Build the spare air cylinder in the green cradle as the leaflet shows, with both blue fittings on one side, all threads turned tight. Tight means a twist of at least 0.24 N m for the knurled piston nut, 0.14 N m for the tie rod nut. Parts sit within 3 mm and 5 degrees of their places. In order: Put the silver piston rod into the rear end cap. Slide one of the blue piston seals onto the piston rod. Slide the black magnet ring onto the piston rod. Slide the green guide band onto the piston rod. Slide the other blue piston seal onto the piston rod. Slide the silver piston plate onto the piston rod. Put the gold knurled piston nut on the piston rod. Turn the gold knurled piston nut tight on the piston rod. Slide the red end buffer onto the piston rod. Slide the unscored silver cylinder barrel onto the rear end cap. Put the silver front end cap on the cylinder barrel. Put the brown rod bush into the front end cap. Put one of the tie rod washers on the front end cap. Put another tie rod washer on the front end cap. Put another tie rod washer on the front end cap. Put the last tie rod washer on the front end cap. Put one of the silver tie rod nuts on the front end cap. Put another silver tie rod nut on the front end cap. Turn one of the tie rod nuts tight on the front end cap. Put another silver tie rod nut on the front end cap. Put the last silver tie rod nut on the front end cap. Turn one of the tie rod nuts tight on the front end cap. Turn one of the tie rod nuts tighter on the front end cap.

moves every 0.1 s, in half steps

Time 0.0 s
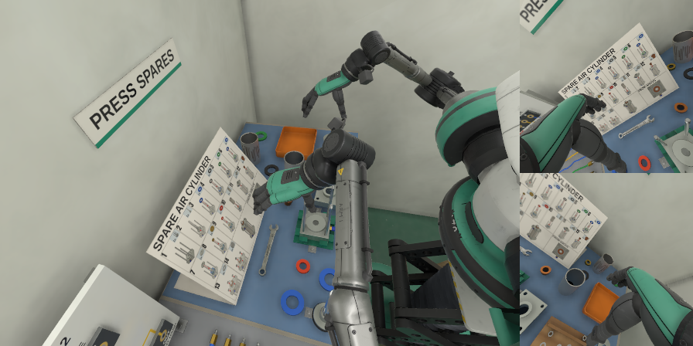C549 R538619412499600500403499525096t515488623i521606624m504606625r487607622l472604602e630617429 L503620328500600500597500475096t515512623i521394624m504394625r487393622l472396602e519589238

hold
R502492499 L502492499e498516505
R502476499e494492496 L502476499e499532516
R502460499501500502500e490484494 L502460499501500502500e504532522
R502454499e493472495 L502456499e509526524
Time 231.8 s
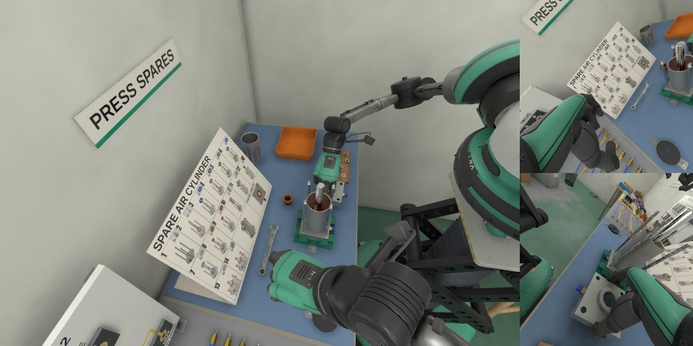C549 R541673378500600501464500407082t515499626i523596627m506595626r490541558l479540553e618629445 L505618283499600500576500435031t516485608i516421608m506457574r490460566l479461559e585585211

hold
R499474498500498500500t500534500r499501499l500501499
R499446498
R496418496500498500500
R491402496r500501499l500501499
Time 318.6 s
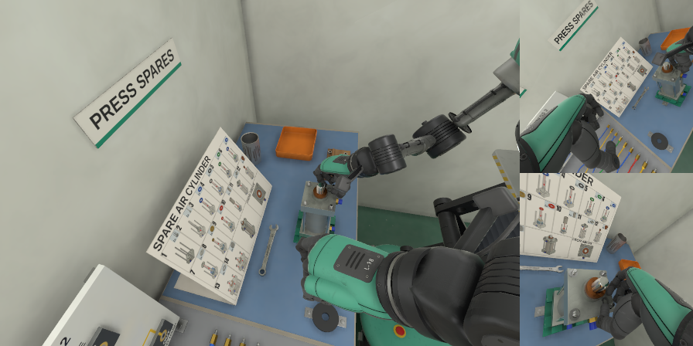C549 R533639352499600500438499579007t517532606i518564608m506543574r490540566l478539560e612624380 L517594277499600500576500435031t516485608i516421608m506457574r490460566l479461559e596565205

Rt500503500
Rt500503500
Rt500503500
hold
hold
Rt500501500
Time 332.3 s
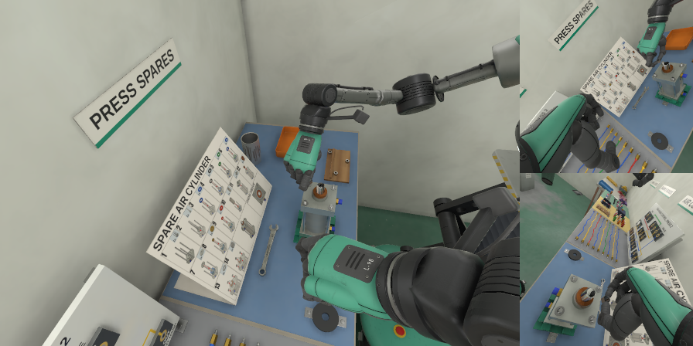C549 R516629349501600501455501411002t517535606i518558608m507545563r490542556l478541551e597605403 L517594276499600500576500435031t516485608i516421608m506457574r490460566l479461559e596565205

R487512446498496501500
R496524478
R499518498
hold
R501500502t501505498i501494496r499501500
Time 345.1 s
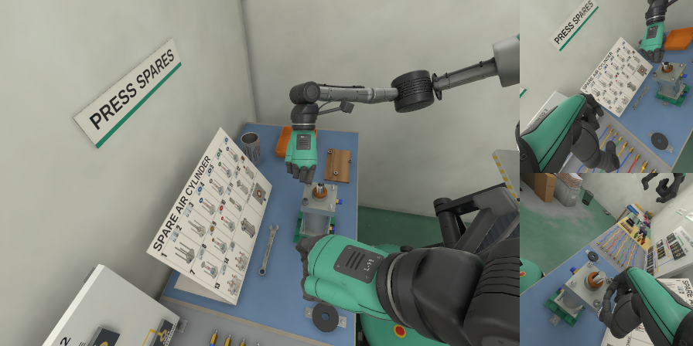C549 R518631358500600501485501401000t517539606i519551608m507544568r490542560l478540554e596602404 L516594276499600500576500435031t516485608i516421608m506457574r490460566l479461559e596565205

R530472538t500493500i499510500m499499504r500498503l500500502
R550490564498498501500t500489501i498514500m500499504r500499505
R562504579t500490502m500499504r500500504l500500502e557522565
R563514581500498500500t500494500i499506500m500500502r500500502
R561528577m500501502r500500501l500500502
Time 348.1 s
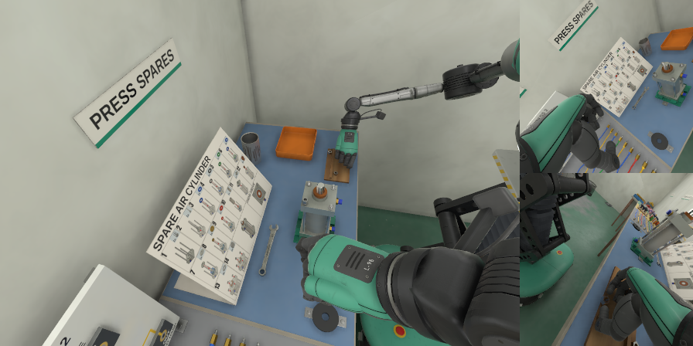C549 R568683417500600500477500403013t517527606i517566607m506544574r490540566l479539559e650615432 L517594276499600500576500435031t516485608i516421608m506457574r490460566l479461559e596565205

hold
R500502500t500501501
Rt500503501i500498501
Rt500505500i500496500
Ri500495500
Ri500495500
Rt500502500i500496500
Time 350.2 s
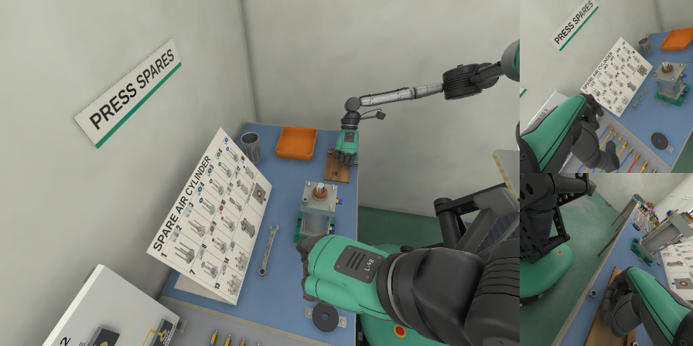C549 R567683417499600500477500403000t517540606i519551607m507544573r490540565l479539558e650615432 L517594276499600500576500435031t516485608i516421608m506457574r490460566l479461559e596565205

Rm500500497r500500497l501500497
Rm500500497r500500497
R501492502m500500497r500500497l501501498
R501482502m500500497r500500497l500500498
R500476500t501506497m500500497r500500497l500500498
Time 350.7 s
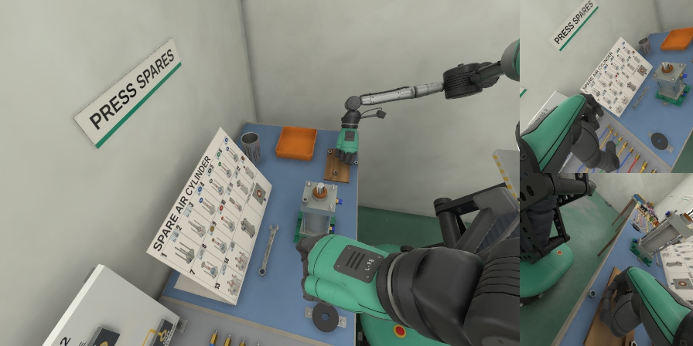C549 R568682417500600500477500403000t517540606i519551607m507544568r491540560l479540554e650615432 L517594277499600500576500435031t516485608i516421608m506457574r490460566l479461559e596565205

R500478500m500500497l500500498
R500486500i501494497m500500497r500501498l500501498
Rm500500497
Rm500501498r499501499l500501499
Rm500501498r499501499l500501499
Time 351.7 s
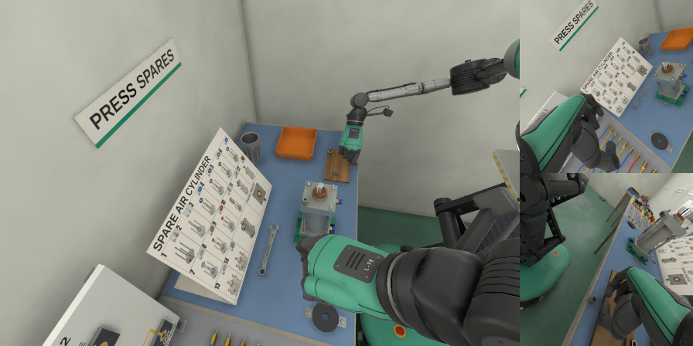C549 R571679416500600500468500405007t517531607i518562607m507544570r490540563l478540555e656613434 L517594276499600500576500435031t516485608i516421608m506457574r490460566l479461559e596565205

R521500496500516500500t500493501m499500506
R518500496499514498500t500498499r500500502l500500502e527486509
R510500497499510498500t500500499i500499500
R502500499500504500500i500499500m500500501l500500502
hold
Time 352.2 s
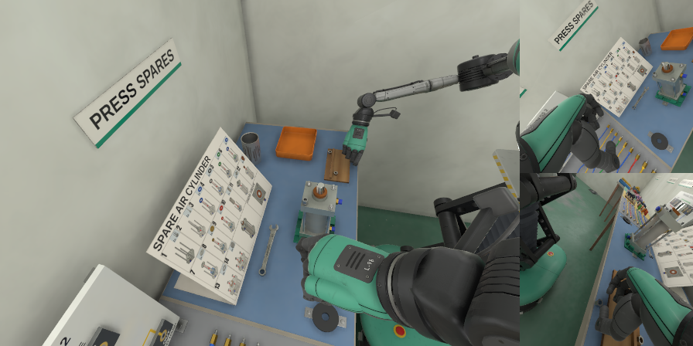C549 R574679416500600500459500409012t517528606i518566608m506543574r490540566l478540559e661611435 L517594276499600500576500435031t516485608i516421608m506457574r490460566l479461559e596565205

Rl501500501
Rl501499501
hold
R502500499
R502508499
R503514501500498500500
R503516501
R502516499
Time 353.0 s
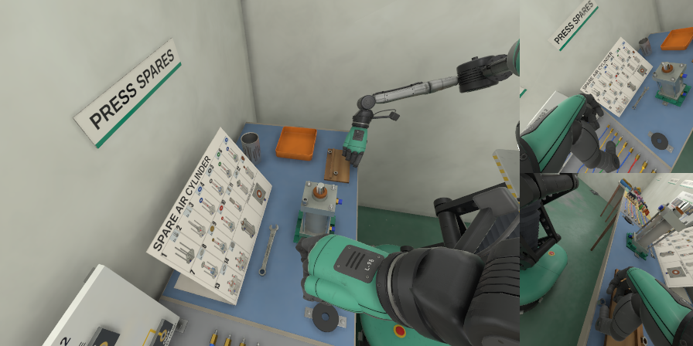C549 R574681416500600500460500408012t517528606i518566608m506543574r490540566l479539559e661612435 L517594276499600500576500435031t516485608i516421608m506457574r490460566l479461559e596565205

R500516500
R500514500
R500512500
R500512500
hold
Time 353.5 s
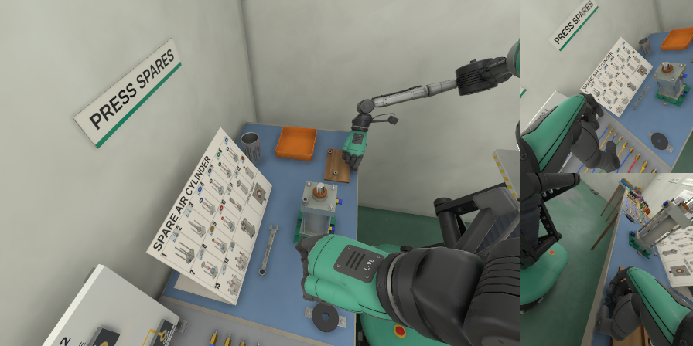C549 R574685415500600500460500408012t517528606i518566607m506543574r490540566l479539559e660613433 L517594276499600500576500435031t516485608i516421608m506457574r490460566l479461559e596565205

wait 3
Rt500503500i500498500
Rt500505500i500496500
hold
Ri500496501
Rt500502500i500496501
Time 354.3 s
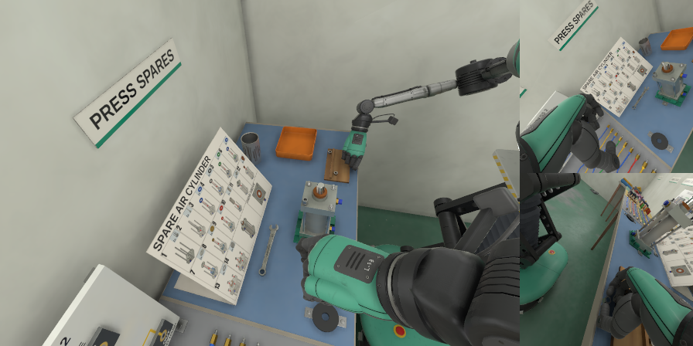C549 R574685415500600500460500408006t517532606i518563607m506543574r490540566l479539559e660613433 L517594276499600500576500435031t516485608i516421608m506457574r490460566l479461559e596565205

Ri500495500
Rt500502500i501495500
Rt500503500i501495500
Rt500499499i500499499
R501502502t500501498i500497498m500500498r500501499l500500499
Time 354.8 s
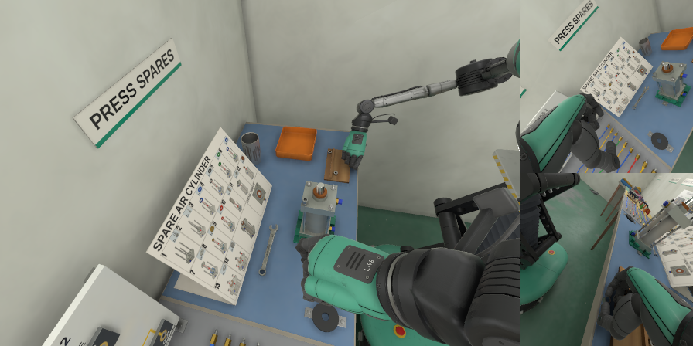C549 R574685415500600500460500408003t517534607i518559608m506543574r490540566l479539559e660613433 L517594276499600500576500435031t516485608i516421608m506457574r490460566l479461559e596565205

Rt501504497i501495497m500500497r500500497l501500497
Rt501505498m500500497
Rt501505498i501495498m500500497r500500497l501501497
Ri501494498m500500497r500500497
Rm500500497r500500497l500500498
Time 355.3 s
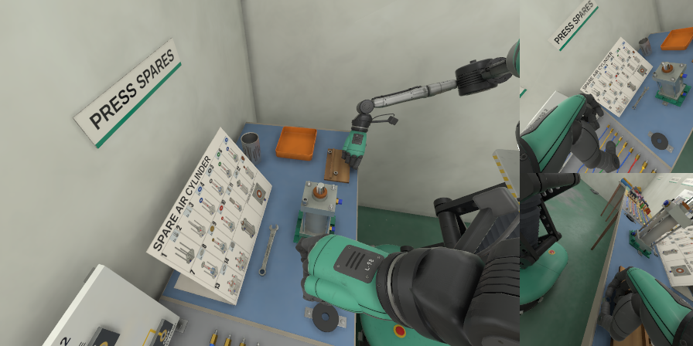C549 R574685415500600500460500408002t518534605i519558607m506543570r490540562l479540556e660613433 L517594276499600500576500435031t516485608i516421608m506457574r490460566l479461559e596565205

Rm500500497r500500497l500500498
hold
Rt500505498m500500497r500501497l500501498
hold
R500500500m500500497l500501498
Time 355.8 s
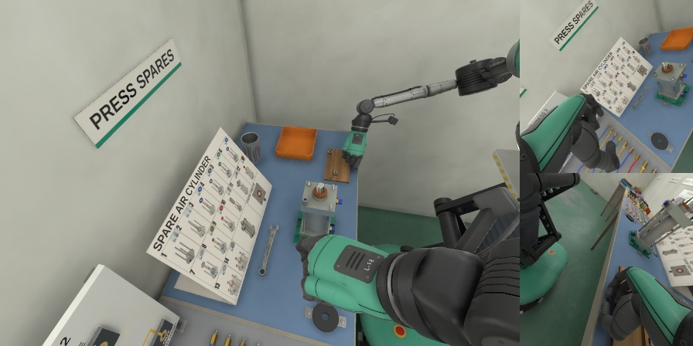C549 R574685415500600500460500408002t518534606i519558608m506544565r490541557l479541552e660613433 L517594276499600500576500435031t516485608i516421608m506457574r490460566l479461559e596565205

R500490500
R498480501m500501498r500501499l500501499
R488476504
R479478506
R474482506m500501500r499501499
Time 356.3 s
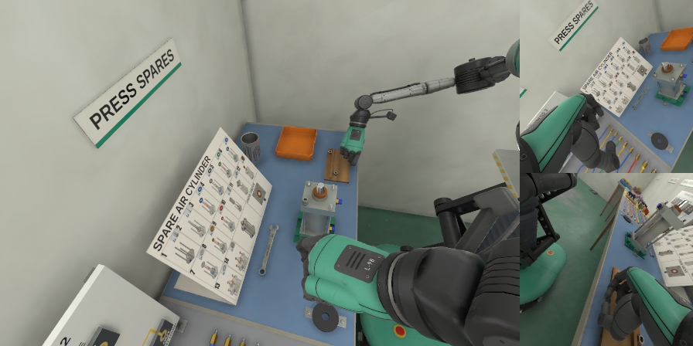C549 R571681416500600500460500408002t517534606i519558608m506545563r490542556l478542551e659612434 L517594276499600500576500435031t516485608i516421608m506457574r490460566l479461559e596565205

R474486506
R484492504
hold
hold
hold
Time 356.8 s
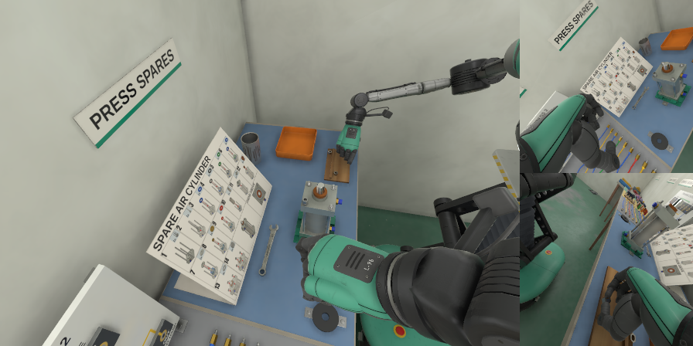C549 R568679417500600500460500408003t517534606i519558608m506545563r490542556l478542551e656613434 L517594276499600500576500435031t516485608i516421608m506457574r490460566l479461559e596565205

R494480496
R483460488500498500500
R464444473500496500500
R450438458500492500500
R442432451500492500500
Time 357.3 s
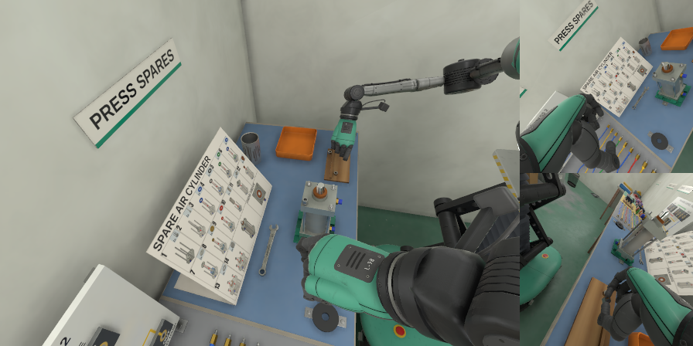C549 R560666410500600500464500407003t517534606i519558608m506545563r490542556l478542551e650612434 L517594276499600500576500435031t516485608i516421608m506457574r490460566l479461559e596565205

R438430448500492500500
R437428449498492501500
R437430451498492501500
R440432447500492500500
R440434443500492500500
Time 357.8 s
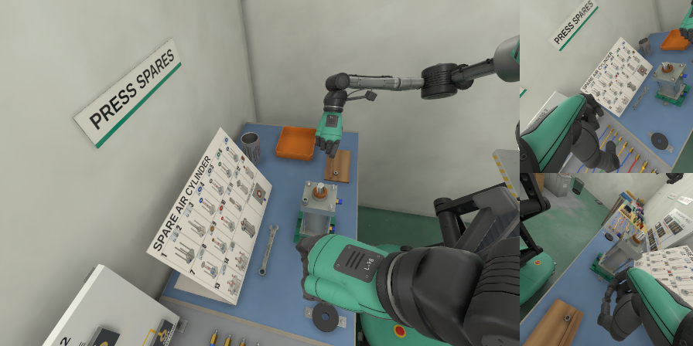C549 R542647396500600500471500404003t517534606i519558608m506545563r490542556l478542551e630612430 L517594277499600500576500435031t516485608i516421608m506457574r490460566l479461559e596565205

R440436438500492500500
R440440434498492501500
R441442431498492501500
R445446429500492500500
R450456422501490502500
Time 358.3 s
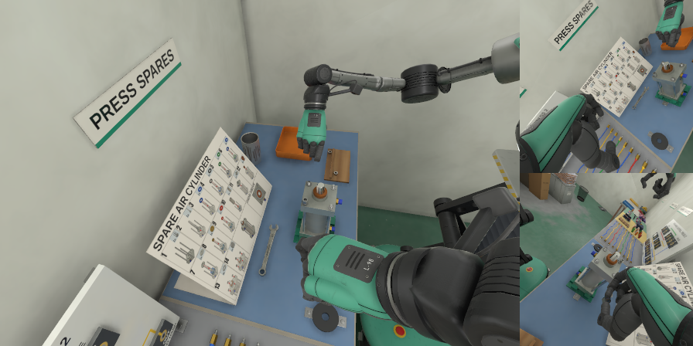C549 R526631377501600500479500402003t517534606i519558608m506545563r490542556l478542551e608606419 L517594276499600500576500435031t516485608i516421608m506457574r490460566l479461559e596565205

R456468412499490503500
R466484410498492501500
R474496417500494500500
R484512445
R495524476
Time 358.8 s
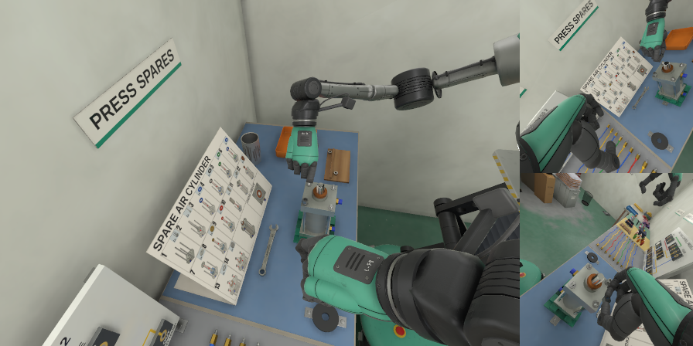C549 R519630357501600500485500401003t517534606i519558608m506545563r490542556l478542551e596601405 L516594276499600500576500435031t516485608i516421608m506457574r490460566l479461559e596565205

R500518496
R501506502
Rt502505498r500501500
hold
R500500500
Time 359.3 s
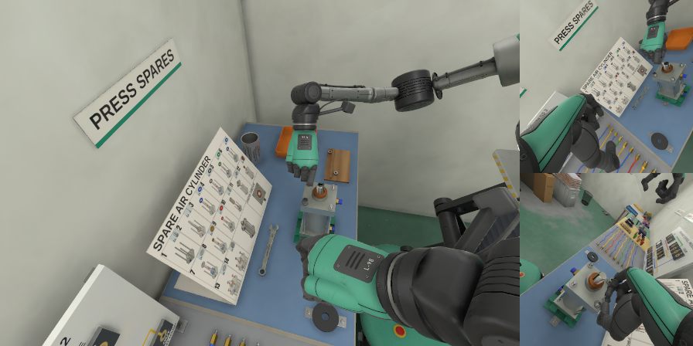C549 R519632357500600500485500401003t519534606i519558608m506545563r490543556l478542551e597602405 L517594276499600500576500435031t516485608i516421608m506457574r490460566l479461559e596565205

R504506503
R504514504500498500500
R505516506
R504514504
R504508503
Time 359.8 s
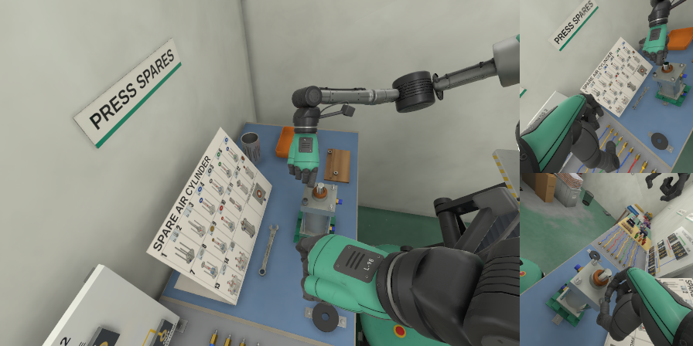C549 R520635358500600500486500401003t519534606i519558608m506545563r490543556l478542551e598604405 L517594277499600500576500435031t516485608i516421608m506457574r490460566l479461559e596565205

hold
hold
R496504497
R494506496
R494506496
R496506497
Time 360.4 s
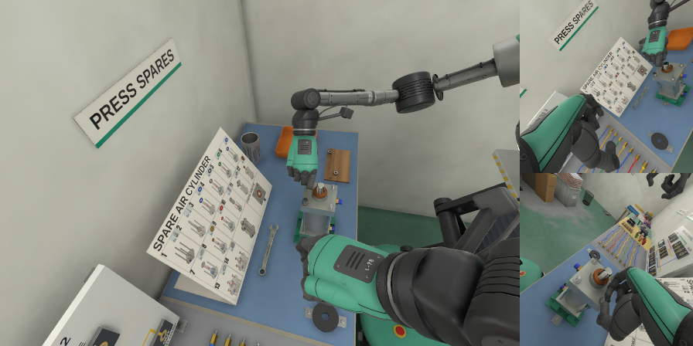C549 R519637358500600500486500401003t519534606i519558608m506545563r490543556l478542551e598604405 L517594276499600500576500435031t516485608i516421608m506457574r490460566l479461559e596565205

R499508498
R500508500
hold
R500500500
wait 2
R500504500t500508497i501492495
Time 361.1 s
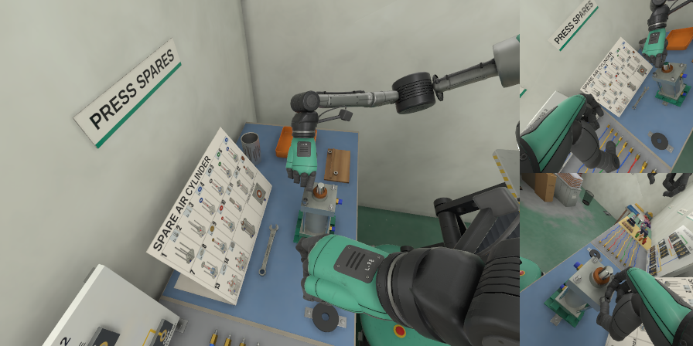C549 R518638358500600500486500401003t519534606i519558608m506545563r490543556l478542551e598604404 L517594276499600500576500435031t516485608i516421608m506457574r490460566l479461559e596565205

R500506500500504500500
R500506500500518500500t500509496i502491495
R499504503500536500500
R500504504502562499500
R500504504502582499500
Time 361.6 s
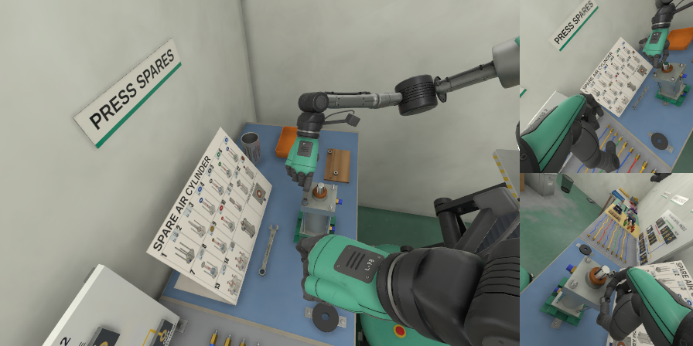C549 R518638358500600500460500408003t519534606i520557607m506545563r490543556l478542551e603608407 L517594276499600500576500435031t516485608i516421608m506457574r490460566l479461559e596565205

R501504506499590498500
R501504506499592498500
R501504506502594499500
R502504504502594499500
R502504504499594498500
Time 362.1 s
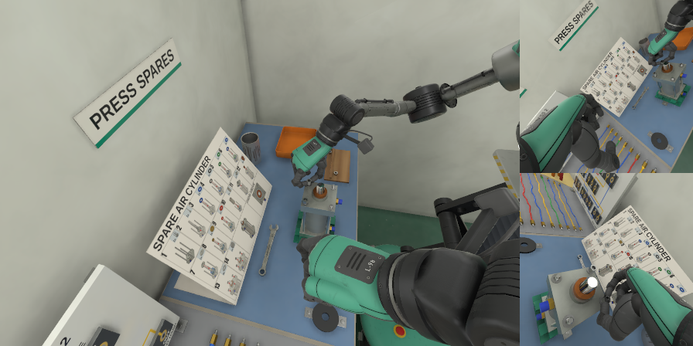C549 R519638358500600500405500470003t519534606i520557607m506545563r490543556l478542551e611617407 L517594276499600500576500435031t516485608i516421608m506457574r490460566l479461559e596565205

R502504504499592498500
R502504504502586499500e483502466
R502504504502574499500t500507497i500493497
R500500504501546497500t500502499i500498499
R499496503501514497500t500499500i500501500
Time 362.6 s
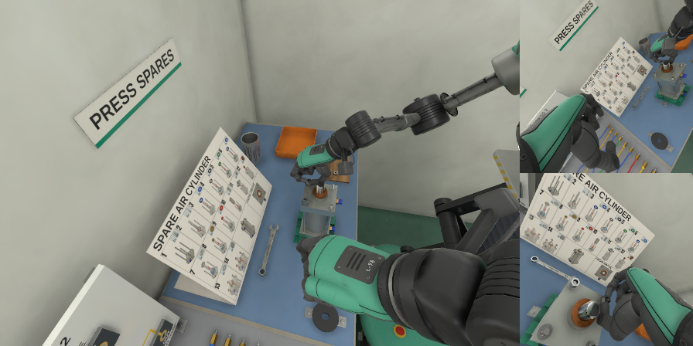C549 R519638359500600500407500537003t519534606i519557607m506545563r490543556l478542551e608619398 L517594276499600500576500435031t516485608i516421608m506457574r490460566l479461559e596565205

R499494503500486500500t500499500e499494516
R497496504500466500500t500498500i500502500
R496498502500440500500t500498500i500503500
R497498499498418501500t500498500
R497498499499410503500t499498499
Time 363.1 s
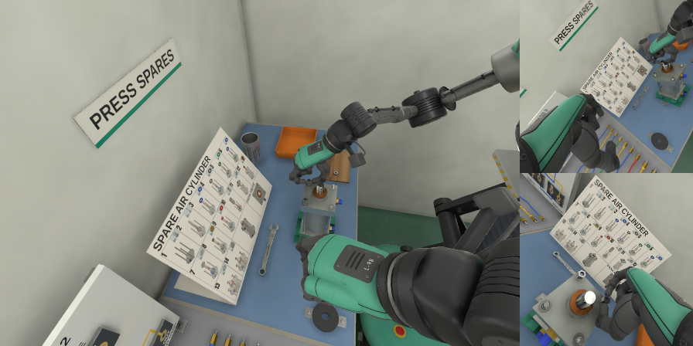C549 R519638359501600500400501496008t519531607i520561607m506545563r490543556l478542551e610617406 L517594276499600500576500435031t516485608i516421608m506457574r490460566l479461559e596565205

R497496499499408503500
R497498499498406501500t499501500i499501500m500499505r500498503l501498502
R499498498498406501500i499502500m500498507r500497504l500499503
R499498498498408501500i499502500m500498508r500498506l501498506
R498498496498408501500t499502500i499498500m500500507r500499508l501499507
